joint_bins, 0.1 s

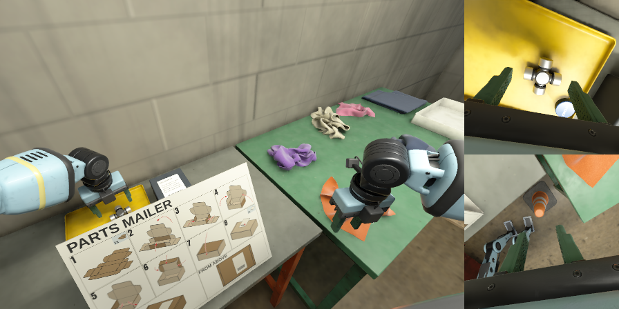R joints 76 72 -74 124 79 -87 51, 355 -342 165, 0 0 -100, -1 -100 0, 43. L joints 93 30 -107 59 87 -63 62, 604 292 63, 11 6 -99, 50 -87 1, 85. Torso joints 500. Base. Head -10 40. Camera 121 -15 635, 75 -13 -64, -17 -98 0

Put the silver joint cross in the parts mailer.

128 128 128 128 128 128 128 100 124 126 129 124 127 131 126 191 128 128 128 128 128 128
